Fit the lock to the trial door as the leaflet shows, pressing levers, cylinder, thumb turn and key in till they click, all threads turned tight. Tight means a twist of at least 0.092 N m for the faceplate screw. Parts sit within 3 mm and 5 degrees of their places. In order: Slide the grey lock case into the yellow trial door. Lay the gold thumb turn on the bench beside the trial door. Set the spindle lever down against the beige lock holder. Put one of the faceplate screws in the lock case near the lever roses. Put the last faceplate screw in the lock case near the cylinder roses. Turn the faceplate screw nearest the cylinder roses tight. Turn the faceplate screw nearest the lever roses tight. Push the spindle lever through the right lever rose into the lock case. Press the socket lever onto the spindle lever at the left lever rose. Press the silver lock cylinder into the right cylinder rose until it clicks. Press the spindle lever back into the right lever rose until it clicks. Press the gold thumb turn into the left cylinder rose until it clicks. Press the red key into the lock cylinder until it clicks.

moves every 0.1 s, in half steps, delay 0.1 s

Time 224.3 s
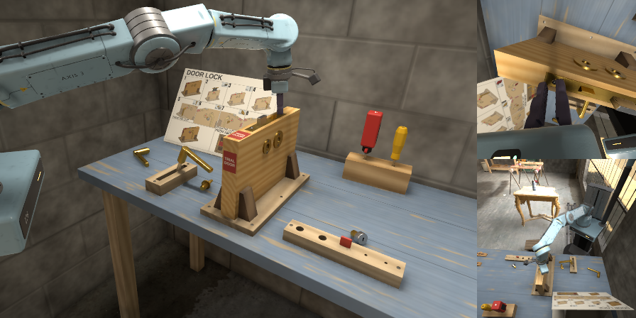C524 R530568465513599507491508401010e456519416

hold
hold
hold
R501506502501508502500
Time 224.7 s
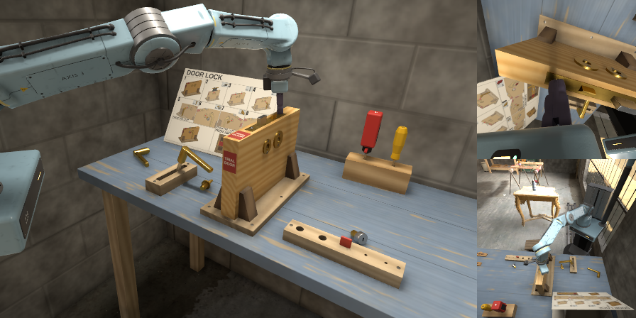C524 R530568466513599507492508401000e456519417

R500506502505544503500e497494505
R498508501511582507500e491482512
R498508501512600509500e485488521
R497510503512608509500e486492525
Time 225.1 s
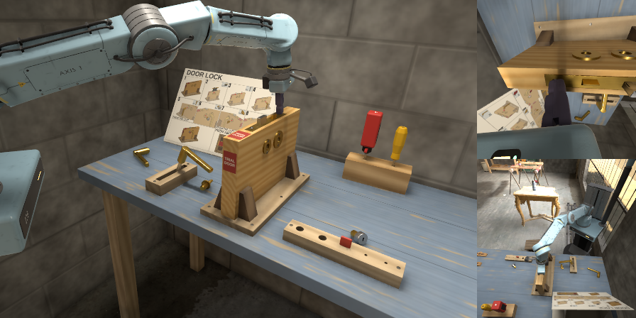C524 R530568466513599507444513418000e454517419

R499508504512608509500e484496523
R499508504514606510500e489498518
R499508506515606508500e497500514
R499508506512606509500e496508509
